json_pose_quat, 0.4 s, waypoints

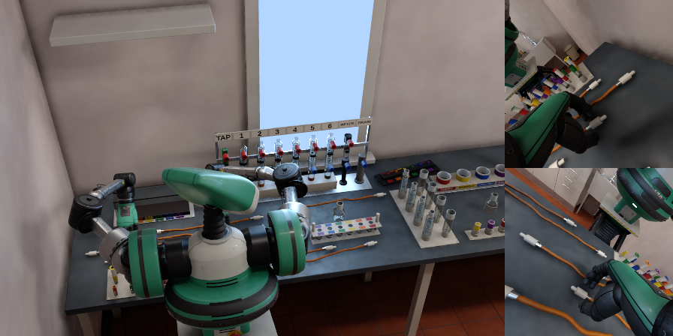R 474 -72 33, -1 -3 -100, -100 8 1, 28, tips 15 25 124, 24 68 126, 6 69 125, -10 41 66, -21 39 59. L 502 301 21, -2 1 -100, 100 -8 -2, 29, tips 15 -25 124, 24 -69 125, 6 -69 125, -10 -40 66, -21 -39 60. Base. Camera -1059 91 1520, 77 -14 -62, -19 -98 -2
{"right": {"position": [0.474, -0.072, 0.033], "rotation": [0.017, 0.680, -0.733, 0.008], "gripper": 0.028, "thumb": [0.015, 0.025, 0.124], "index": [0.024, 0.068, 0.126], "middle": [0.006, 0.069, 0.125], "ring": [-0.010, 0.041, 0.066], "little": [-0.021, 0.039, 0.059]}, "left": {"position": [0.502, 0.301, 0.021], "rotation": [0.009, -0.736, -0.677, 0.002], "gripper": 0.029, "thumb": [0.015, -0.025, 0.124], "index": [0.024, -0.069, 0.125], "middle": [0.006, -0.069, 0.125], "ring": [-0.010, -0.040, 0.066], "little": [-0.021, -0.039, 0.060]}, "base": [0.000, 0.000, 0.000]}

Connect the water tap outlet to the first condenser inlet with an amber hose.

{"right": {"position": [0.473, -0.072, 0.018]}, "left": {"position": [0.502, 0.301, 0.011], "rotation": [0.009, -0.736, -0.677, 0.001], "ring": [-0.010, -0.040, 0.067]}}
